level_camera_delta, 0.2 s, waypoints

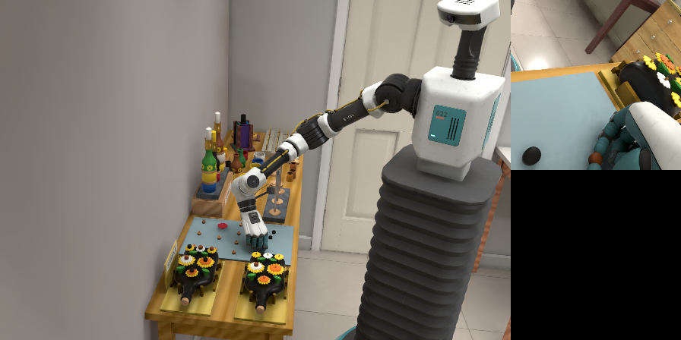R 45 983 1361, 0 100 0, 44 0 -90, 3, tips 18 34 105, 19 59 106, 7 44 71, -10 40 63, -21 39 57. Base. Camera 977, 2 45 89, 100 -4 0

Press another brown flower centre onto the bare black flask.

R500497501500500500497t500503498i501497499m500500498r500500498l501501498 B500500500
